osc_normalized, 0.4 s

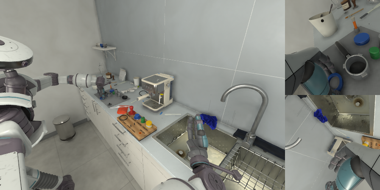R 681 -590 325, 52 48 70, 47 53 -71, 36, tips 21 30 153, 34 86 155, 9 86 155. L 666 536 27, -1 0 -100, -1 -100 0, 51, tips 22 -19 153, 34 -90 155, 9 -91 154. Base. Camera 218 -811 696, 55 71 -45, 77 -63 -5

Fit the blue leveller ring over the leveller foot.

[0.000, 0.000, 0.000, 0.000, 0.000, 0.000, 0.40, 0.000, 0.000, 0.000, 0.000, 0.000, 0.000, 0.000, 0.000, 0.000, 0.005, 0.320, -0.002, 0.000, 0.000, 0.000, 0.40, -0.005, -0.007, -0.002, -0.003, 0.010, -0.006, 0.001, 0.012, -0.003, 0.000, 0.000, 0.000]
